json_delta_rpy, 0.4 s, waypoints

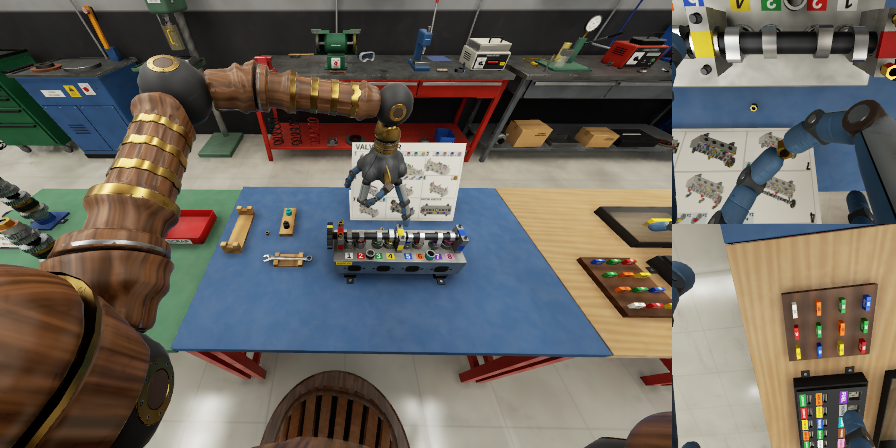R 500 -796 257, 0 0 -100, 74 -67 0, 195, tips 0 -110 179, 145 0 158, 0 110 179, -146 0 158. L 640 -17 212, 0 2 -100, -81 58 1, 9, tips 0 14 162, 116 0 177, 0 -15 161, -116 0 176. Base. Head 10 48. Camera 113 10 685, 65 12 -75, 18 -98 0

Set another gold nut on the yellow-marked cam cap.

{"right": {"position": {"x": 0.1, "y": 0.1, "z": -0.1}, "index": {"index_x": -0.2, "index_y": 0.0, "index_z": 0.2}, "middle": {"middle_x": 0.0, "middle_y": -0.7, "middle_z": 0.1}, "ring": {"ring_x": -0.1, "ring_y": 0.0, "ring_z": -0.1}}, "left": {"position": {"x": -38.7, "y": -81.5, "z": -14.0}, "rotation": {"roll": -0.2, "pitch": 0.0, "yaw": 0.0}, "grip": 0.00, "thumb": {"thumb_x": 0.0, "thumb_y": -3.6, "thumb_z": -2.3}, "index": {"index_x": -0.1, "index_y": 0.0, "index_z": 0.1}, "middle": {"middle_x": -1.8, "middle_y": 6.0, "middle_z": -3.1}, "ring": {"ring_x": 0.4, "ring_y": 0.0, "ring_z": 0.2}}}
